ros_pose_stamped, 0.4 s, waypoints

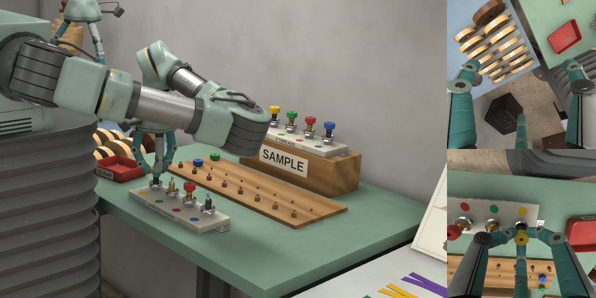R 345 -130 67, -1 0 -100, 43 90 0, 18, tips 0 -16 146, 14 8 146, -16 9 147. L 382 232 260, 0 0 -100, 0 -100 0, 142, tips 0 82 147, 71 -41 147, -71 -41 147. Base. Camera -494 -1268 559, 64 70 -30, 75 -66 4
right_pose: {position: {x: 0.3455, y: -0.1296, z: 0.0675}, orientation: {x: -0.223, y: -0.975, z: 0.001, w: 0.003}}
right_gripper: {position: 0.0179}
right_thumb: {thumb_x: 0.0000, thumb_y: -0.0164, thumb_z: 0.1461}
right_index: {index_x: 0.0139, index_y: 0.0083, index_z: 0.1462}
right_middle: {middle_x: -0.0160, middle_y: 0.0087, middle_z: 0.1466}
left_pose: {position: {x: 0.3818, y: 0.2315, z: 0.2602}, orientation: {x: -1.000, y: -0.001, z: 0.001, w: 0.000}}
left_gripper: {position: 0.1421}
left_thumb: {thumb_x: 0.0000, thumb_y: 0.0820, thumb_z: 0.1466}
left_index: {index_x: 0.0711, index_y: -0.0410, index_z: 0.1465}
left_middle: {middle_x: -0.0711, middle_y: -0.0410, middle_z: 0.1465}
base: {forward: 0.0000, left: 0.0000, turn_left: 0.000}

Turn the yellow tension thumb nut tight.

right_pose: {position: {x: 0.3472, y: -0.1291, z: 0.0678}, orientation: {x: 0.134, y: -0.991, z: 0.002, w: 0.001}}
right_gripper: {position: 0.0285}
right_thumb: {thumb_x: 0.0000, thumb_y: -0.0227, thumb_z: 0.1461}
right_index: {index_x: 0.0194, index_y: 0.0116, index_z: 0.1461}
right_middle: {middle_x: -0.0208, middle_y: 0.0118, middle_z: 0.1464}
left_pose: {position: {x: 0.3820, y: 0.2313, z: 0.2602}, orientation: {x: -1.000, y: -0.001, z: 0.001, w: 0.000}}
